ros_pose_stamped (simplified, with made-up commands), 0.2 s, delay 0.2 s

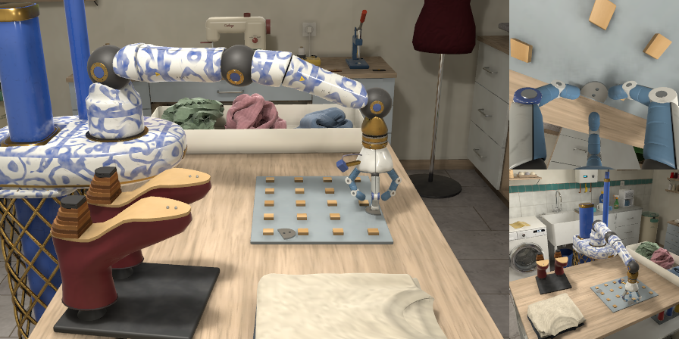R 708 -119 33, 3 1 -100, 10 100 1, 45, tips 0 -31 133, 26 15 132, -27 15 132. Base. Camera 463 -1462 637, -3 93 -36, 100 3 -2
pose: {position: {x: 0.7082, y: -0.1191, z: 0.0330}, orientation: {x: 0.050, y: 0.999, z: 0.004, w: 0.017}}
gripper: {position: 0.0453}
thumb: {thumb_x: 0.0000, thumb_y: -0.0309, thumb_z: 0.1326}
index: {index_x: 0.0263, index_y: 0.0151, index_z: 0.1324}
middle: {middle_x: -0.0266, middle_y: 0.0154, middle_z: 0.1324}
base: {forward: 0.0000, left: 0.0000, turn_left: 0.000}

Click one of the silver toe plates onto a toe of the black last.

pose: {position: {x: 0.7068, y: -0.1200, z: 0.0097}, orientation: {x: 0.054, y: 0.999, z: -0.003, w: 0.000}}
gripper: {position: 0.0456}
index: {index_x: 0.0270, index_y: 0.0154, index_z: 0.1323}
middle: {middle_x: -0.0258, middle_y: 0.0146, middle_z: 0.1326}
base: {forward: -0.0002, left: 0.0000, turn_left: 0.000}
